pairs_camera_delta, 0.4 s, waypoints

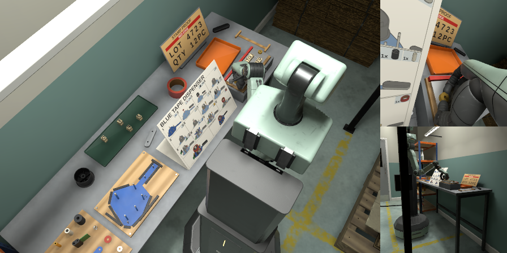R 232 -220 1684, 2 50 87, -21 -85 49, 8, tips 22 37 128, 24 75 130, 8 53 85, -13 49 76. Base. Camera 2296, -2 -50 -87

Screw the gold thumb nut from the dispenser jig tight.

position x=+0 y=-1 z=+0 rotation rx=-0.1 ry=-2.3 rz=-4.2 grip=+4 thumb thumb_x=+1 thumb_y=-3 thumb_z=+0 index index_x=+0 index_y=+2 index_z=-1 middle middle_x=+0 middle_y=+0 middle_z=+0 ring ring_x=+0 ring_y=+0 ring_z=+0 | base forward=+0 left=+0 turn_left=+0.0
